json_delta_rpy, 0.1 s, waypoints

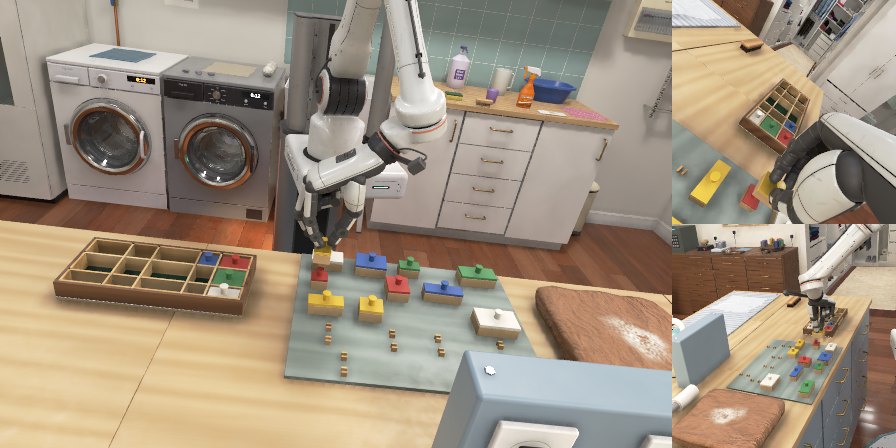R 503 -120 118, 0 -2 -100, -21 -98 2, 5, tips 21 53 176, 33 78 177, 9 80 177, -14 60 80, -31 60 72. Base. Camera 1259 -342 579, -84 26 -48, 23 96 12

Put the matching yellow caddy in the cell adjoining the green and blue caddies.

{"arm": {"position": {"x": -1.4, "y": -29.4, "z": -0.5}, "rotation": {"roll": 1.4, "pitch": -0.3, "yaw": -1.3}, "grip": 0.00, "thumb": {"thumb_x": 1.6, "thumb_y": 13.9, "thumb_z": -5.0}, "index": {"index_x": -1.8, "index_y": -7.8, "index_z": -2.8}, "middle": {"middle_x": -0.3, "middle_y": -7.0, "middle_z": -3.0}, "ring": {"ring_x": -0.2, "ring_y": 0.4, "ring_z": -0.4}, "little": {"little_x": 0.8, "little_y": -0.6, "little_z": -0.3}}, "base": {"forward": 0.1, "left": 0.3, "turn_left": 0.0}}
